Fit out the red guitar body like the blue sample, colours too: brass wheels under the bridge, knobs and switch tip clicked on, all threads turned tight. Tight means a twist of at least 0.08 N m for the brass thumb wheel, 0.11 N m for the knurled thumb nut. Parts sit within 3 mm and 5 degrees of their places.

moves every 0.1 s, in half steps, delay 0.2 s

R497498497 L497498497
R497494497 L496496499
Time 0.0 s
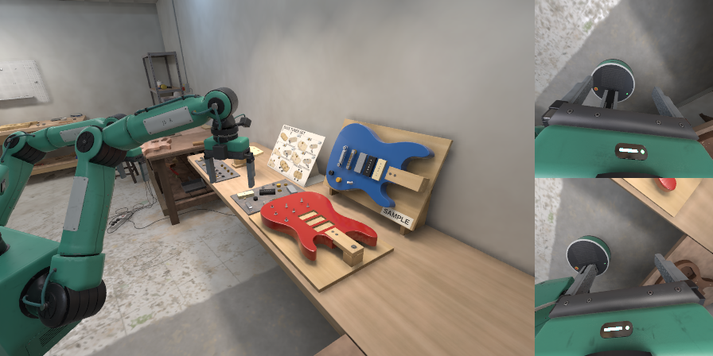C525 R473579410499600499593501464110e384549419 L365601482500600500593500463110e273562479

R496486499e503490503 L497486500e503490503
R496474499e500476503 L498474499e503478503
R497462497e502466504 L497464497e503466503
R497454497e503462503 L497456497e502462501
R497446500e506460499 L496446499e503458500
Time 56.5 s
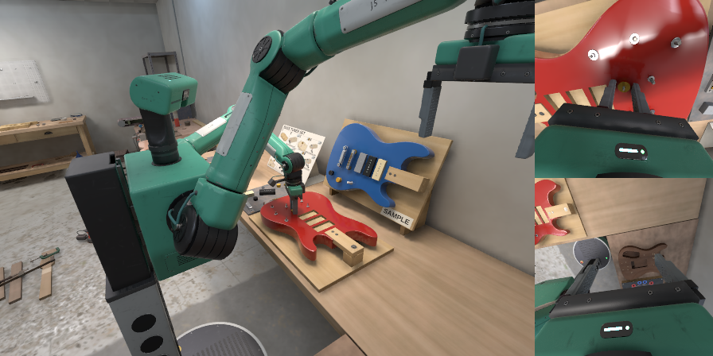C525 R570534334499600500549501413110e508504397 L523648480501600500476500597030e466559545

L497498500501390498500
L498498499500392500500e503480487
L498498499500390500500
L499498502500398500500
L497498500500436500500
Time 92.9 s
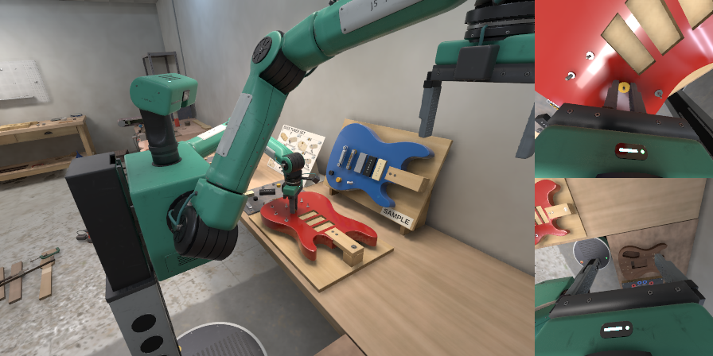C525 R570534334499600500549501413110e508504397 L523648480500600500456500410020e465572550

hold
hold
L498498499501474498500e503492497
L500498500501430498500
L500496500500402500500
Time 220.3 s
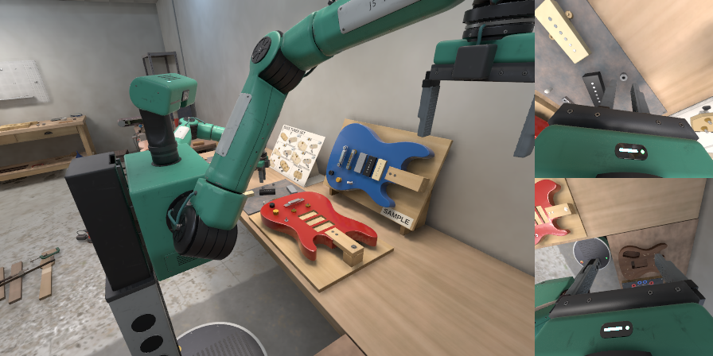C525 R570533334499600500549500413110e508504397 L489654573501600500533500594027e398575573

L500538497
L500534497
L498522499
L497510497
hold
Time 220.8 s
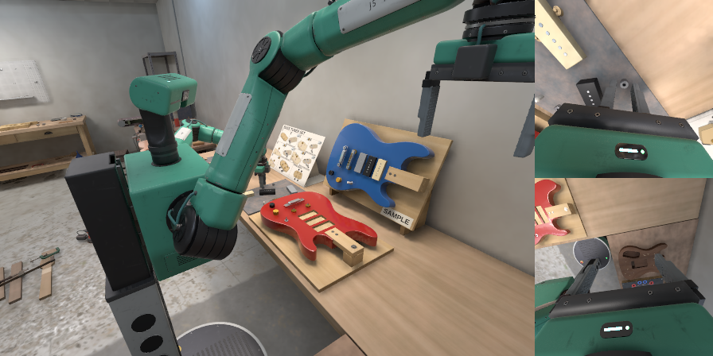C525 R570533334499600500549500413110e508504397 L489662573501600500533500594027e400578573

L500498497
hold
hold
hold
L498498499500500500473
hold
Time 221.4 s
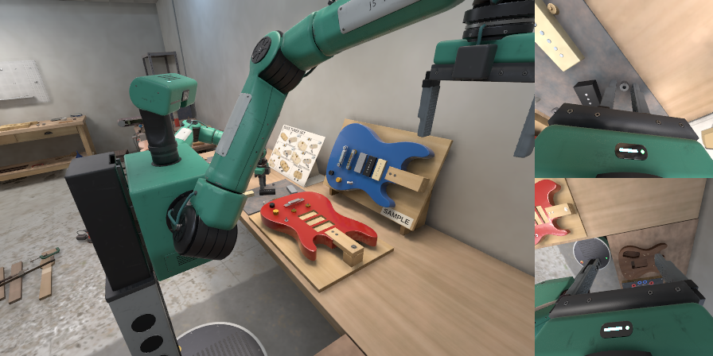C525 R570534334499600500549500413110e508504397 L489664573501600500533500594027e400578573

hold
hold
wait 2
L500482497
L500468497
L500456490500494500500
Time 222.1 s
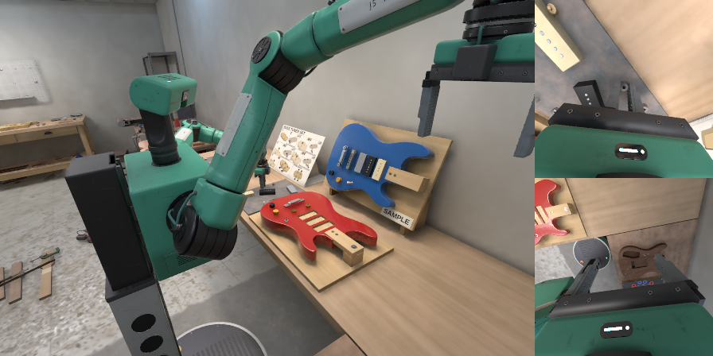C525 R570533334499600500549500413110e508504397 L489664573501600500533500594015e400578573

L504452480500484500500e504482498
L513450459500466500500e515472497
L520452438502448501500e525476498
L525454419502436501500e534478497
L530456410500430500500e542476496
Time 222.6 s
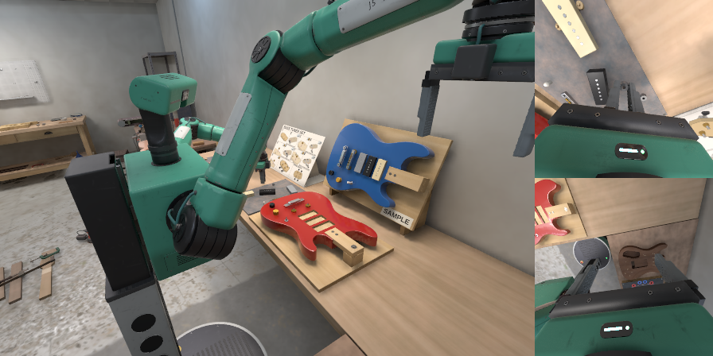C525 R570533334499600500549500413110e508504397 L490653569501600500520500598015e400574573

L530458408500428500500e546472494
L530458408500428500500e552468491
L530462408498428499500e557466487
L531464406498426499500
L529470405500426500500
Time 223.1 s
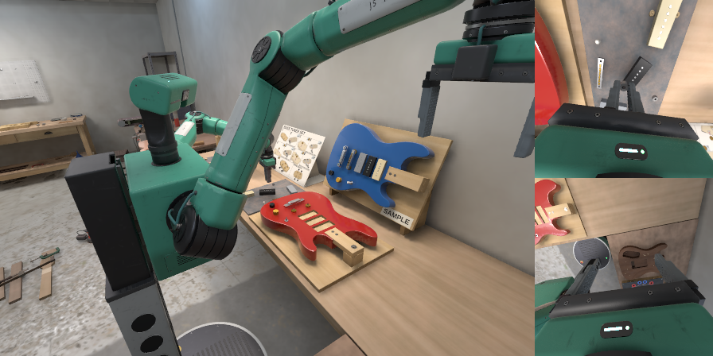C525 R570534334499600500549500413110e508504397 L498642546501600501457499590015e410567571

L529476402500426500500
L532480402500426500500e575464472
L532484402498426499500e579464464
L532486402500428500500e580464460
L531486403500428500500
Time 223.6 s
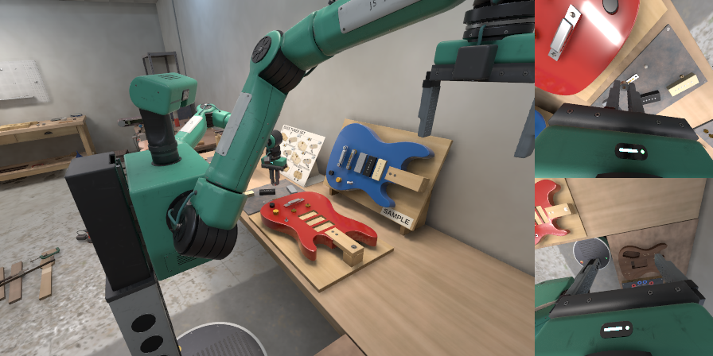C525 R570534334499600500549500413110e508504397 L506635520501600501410500543015e428557566

L530488408498434499500
L526492418498446499500
L517502442500466500500
L509510464500486500500
L503512484498496499500
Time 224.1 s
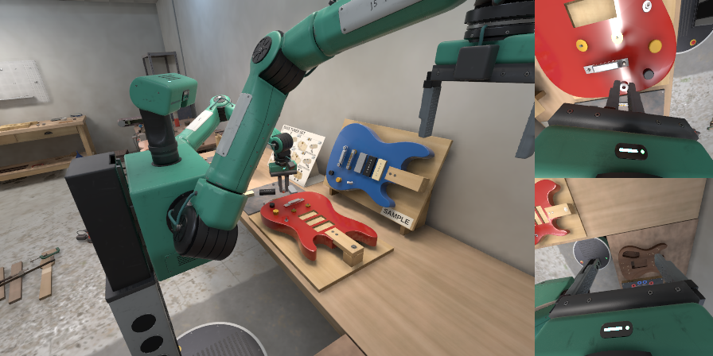C525 R570534334499600500549500413110e508504397 L515632495501600501401501483015e448549554

L500510497
L496506502
hold
hold
hold
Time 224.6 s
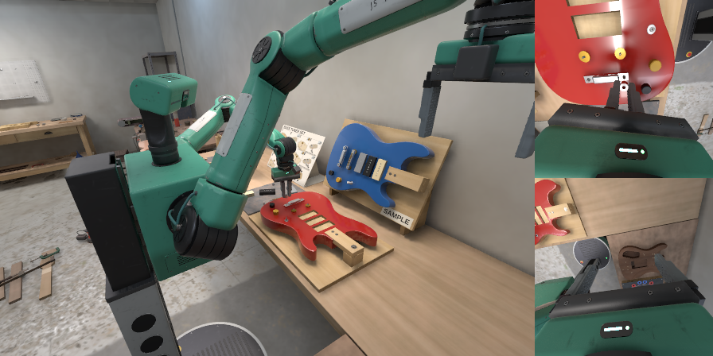C525 R570534334499600500549500413110e508504397 L516635490501600500403501476015e453549551

hold
hold
L497500503
hold
hold
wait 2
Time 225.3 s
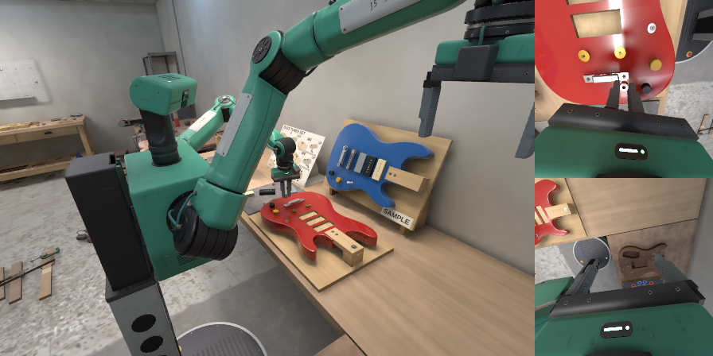C525 R570534334499600500549501413110e508504397 L516635491501600500403501476015e452550551

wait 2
L496508499
L496520499
L498530499
L498530499
L497522500
L497512500
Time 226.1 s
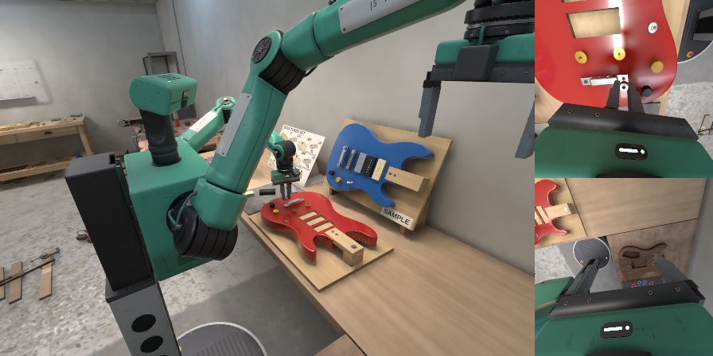C525 R570534334499600500549501413110e508504397 L516639490501600500403501476015e454552552

L498508499
L498506499
hold
L497500500
hold
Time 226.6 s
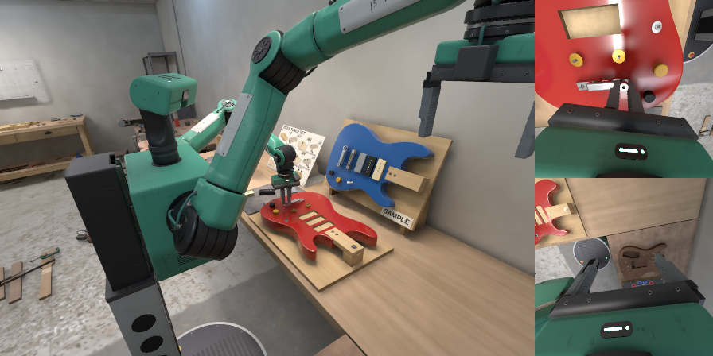C525 R570534334499600500549501413110e508504397 L516644490501600500403501476015e455554552

hold
hold
L497500500500500500510
L497500500500500500508
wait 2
L498496499
L498492499e501492496
L498488499
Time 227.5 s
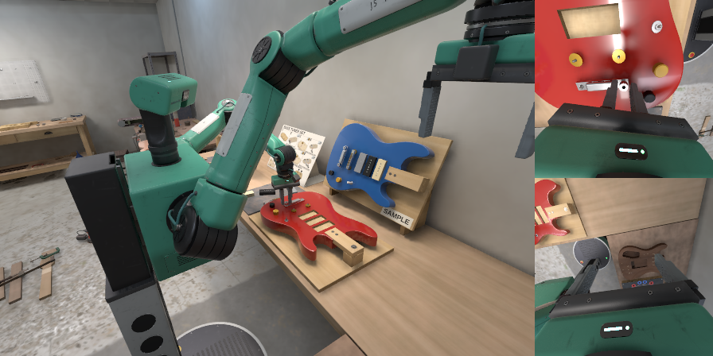C525 R570534334499600500549501413110e508504397 L516644490501600500403501476023e455554552

L498484499
L497488500
L497494500
hold
L498498499
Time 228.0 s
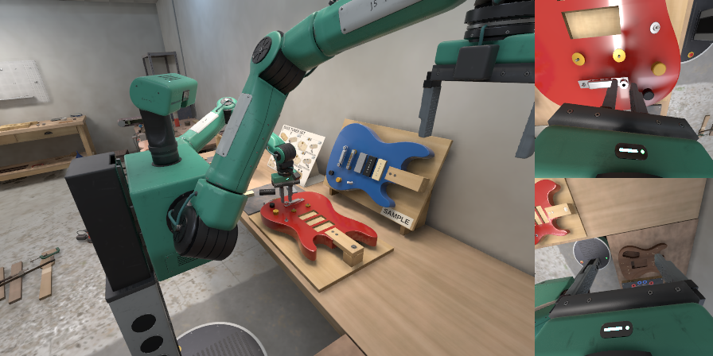C525 R570534334499600500549501413110e508504397 L516641490501600500403501476023e454552551

hold
L498498499500500500477
hold
hold
hold
L497504500
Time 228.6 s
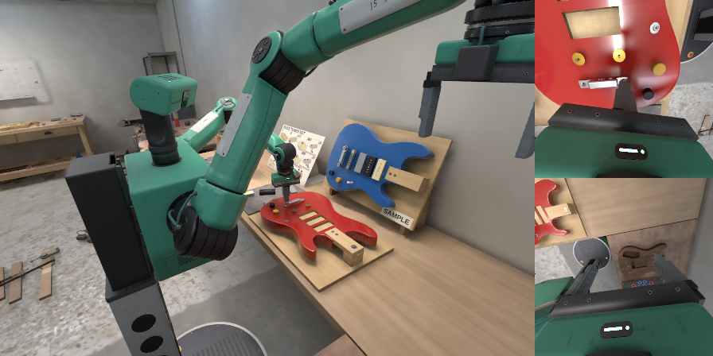C525 R570534334499600500549501413110e508504397 L516641490501600500403501476000e454552551

L497510500
L498512499500524500500
L498506499500568500500
L498506499500600500500
L498506499500610500500e502520507
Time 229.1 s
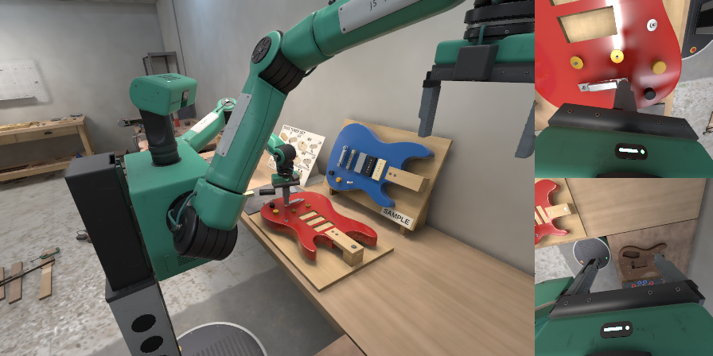C525 R570534334499600500549501413110e508504397 L516642490501600500401501490000e455553551

L498506499500612500500
L498506499500612500500
L498506499500612500500
L498506499499610502500e502522507
L498506499497610500500
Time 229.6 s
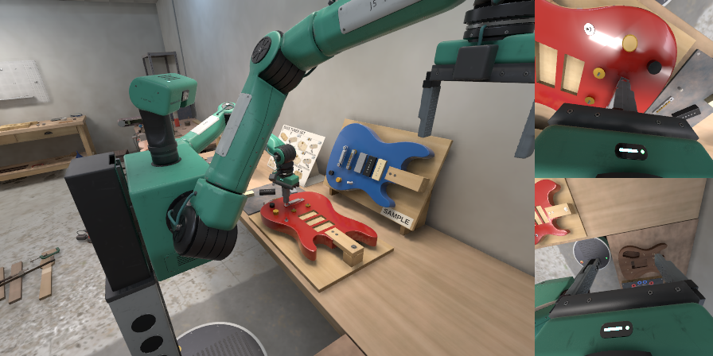C525 R570534334499600500549501413110e508504397 L516642490501600501439500579000e455558553

L498506499498612499500
L498506499500612500500e501516506
L498506499500612500500
L498506499500612500500
L498506499500612500500e502518504
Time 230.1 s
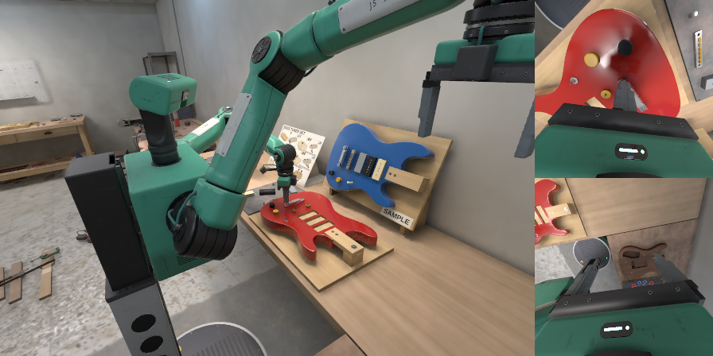C525 R570534334499600500549501413110e508504397 L516642490501600501536499593000e454562555

L498506499499610502500
L498506499499610502500
L498506499498612499500e500514503
L498506499498612499500
L498506499500612500500
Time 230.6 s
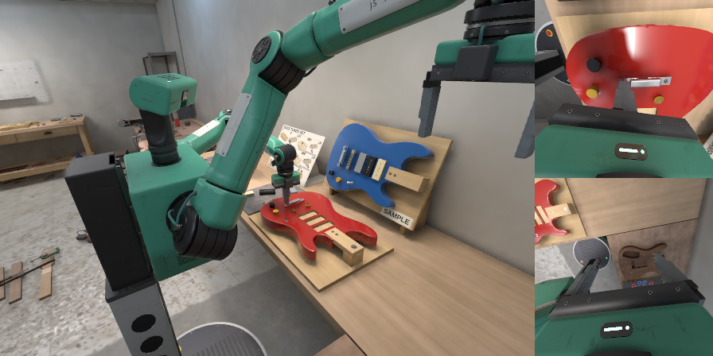C525 R570534334499600500549501413110e508504397 L516642490501600500598499517000e454566556

L498506499500612500500
L498506499500612500500e506514499
L498506499500612500500
L498506499500612500500
L498506499500610500500e503512500
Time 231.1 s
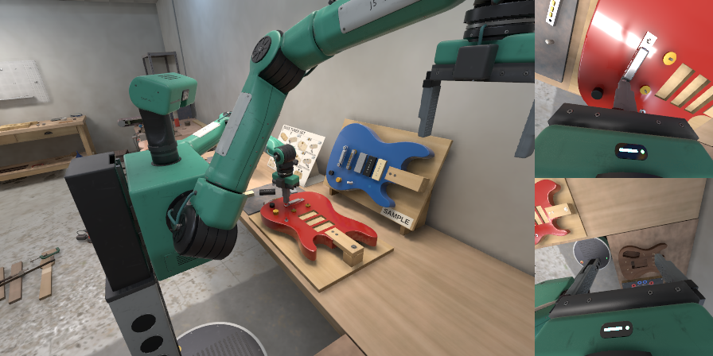C525 R570533334499600500549501413110e508504397 L516642490501600500565500424000e454568557

L498508499500610500500
L498508499500612500500
L498508499500588500500
L498506499500544500500
hold
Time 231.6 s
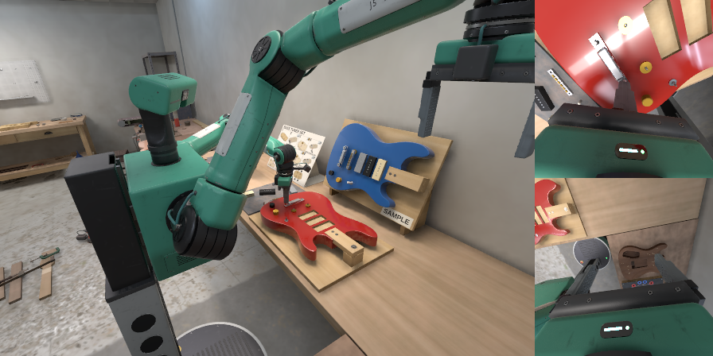C525 R570534334499600500549500413110e508504397 L516643490501600500470500404000e454571558

hold
L498498499
L498490499500492500500e498488499
L498490499500454500500e498484499
L497492500500414500500
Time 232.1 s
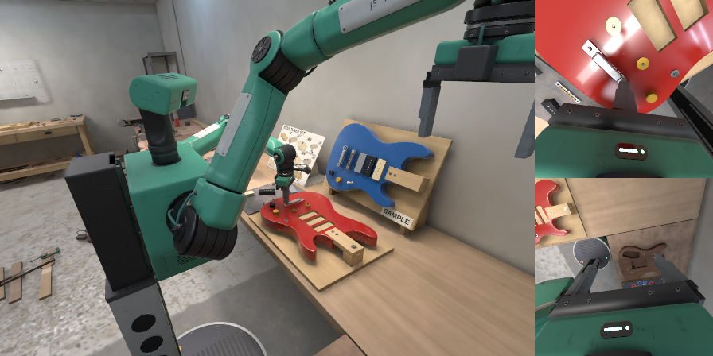C525 R570534334499600500549501413110e508504397 L516642490501600500461500408000e454572558

L497496500500394500500
L497498500500390500500
L497500500500390500500e500486497
L498500499500390500500
L498498499500390500500
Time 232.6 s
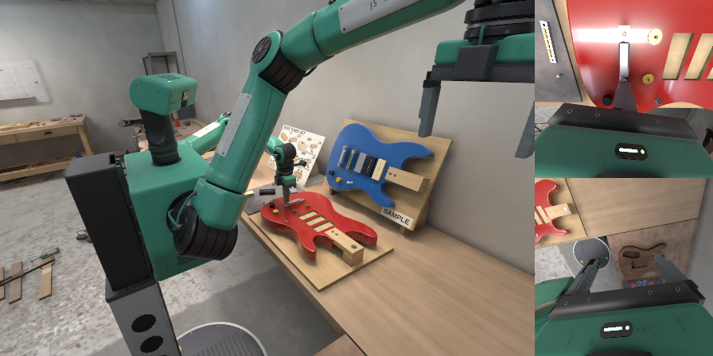C525 R570534334499600500549501413110e508504397 L516641490500600500542500409000e454569557

L498498499500390500500
L497498500501390498500e503490497
L497498500501390498500
L498498499500390500500e501486496
L498500499498390499500
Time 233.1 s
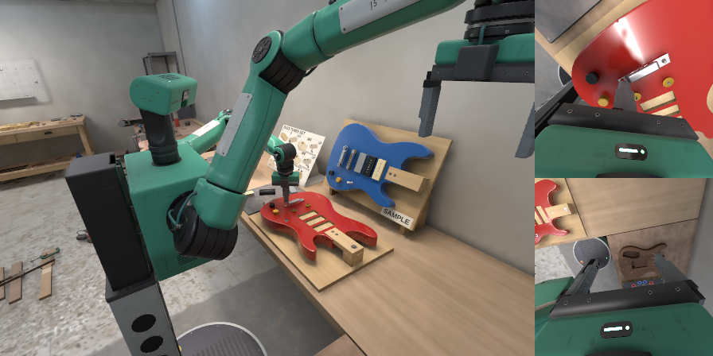C525 R570534334499600500549501413110e508504397 L516641490501600501599499490000e454566556

L498498499500390500500
L497498500500390500500e501484496
L497498500500390500500
L497498500500390500500
L498500499500390500500e504486493
